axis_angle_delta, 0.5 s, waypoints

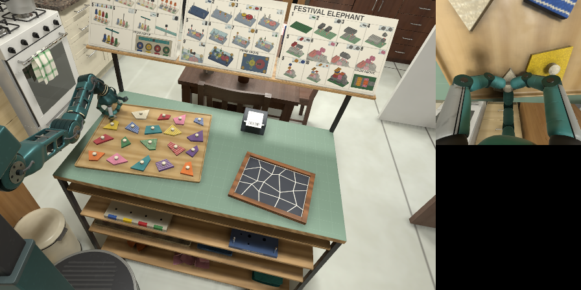R 701 -95 14, -1 0 -100, -76 65 0, 12, tips 0 -14 136, 11 7 137, -14 8 137. Base. Camera -412 -535 965, 70 -7 -71, -2 -100 8

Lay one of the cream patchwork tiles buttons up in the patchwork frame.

position: 0.0 0.0 2.8; gripper: 0.0; thumb: 0.0 1.3 -1.0; index: -1.8 -1.0 -1.6; middle: 1.8 -1.1 -1.6
